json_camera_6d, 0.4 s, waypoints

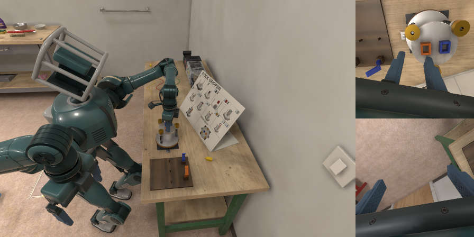R -244 205 495, -3 75 66, 29 -62 73, 110. L -43 41 959, -4 75 66, 20 -64 74, 35. Base. Camera 820, 3 -75 -66
{"right": {"position": [-0.244, 0.205, 0.495], "rotation": [-0.957, -0.210, 0.198, 0.288, -0.624, 0.726], "gripper": 0.110}, "left": {"position": [-0.043, 0.041, 0.959], "rotation": [-0.980, -0.159, 0.120, 0.195, -0.642, 0.741], "gripper": 0.035}, "base": [0.000, 0.000, 0.000]}

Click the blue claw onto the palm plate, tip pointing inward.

{"right": {"position": [-0.244, 0.205, 0.495], "rotation": [-0.957, -0.210, 0.198, 0.287, -0.625, 0.726], "gripper": 0.110}, "left": {"position": [-0.021, 0.066, 0.937], "rotation": [-0.934, 0.211, -0.290, -0.356, -0.625, 0.694], "gripper": 0.035}, "base": [0.000, 0.000, 0.000]}
